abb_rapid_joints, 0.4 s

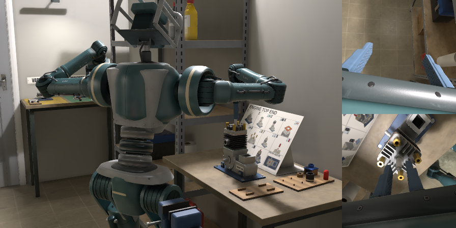R joints 85 37 -76 93 -94 102 125, 494 -172 267, 1 -1 -100, -94 -34 -1, 26. L joints 122 101 -86 126 -115 105 59, 340 530 422, 46 49 -74, 72 -69 0, 95. Torso joints 418. Base. Camera -1178 -864 612, 83 52 -18, 53 -85 -1
T_ROB_R: MoveAbsJ [85.0,37.3,-75.6,93.4,-94.0,101.6,125.4], vmax, fine, tool0;
T_ROB_R: g_MoveTo 25.9;
T_ROB_L: MoveAbsJ [121.8,101.0,-85.8,126.0,-114.7,105.0,58.5], vmax, fine, tool0;
T_ROB_L: g_MoveTo 95.0;
Set_torso [418.0];
Set_base [0.0,0.0,0.0];

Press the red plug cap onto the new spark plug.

T_ROB_R: MoveAbsJ [85.3,51.1,-75.2,102.0,-98.9,100.2,111.4], vmax, fine, tool0;
T_ROB_R: g_MoveTo 37.9;
Set_base [-0.2,-0.1,0.0];
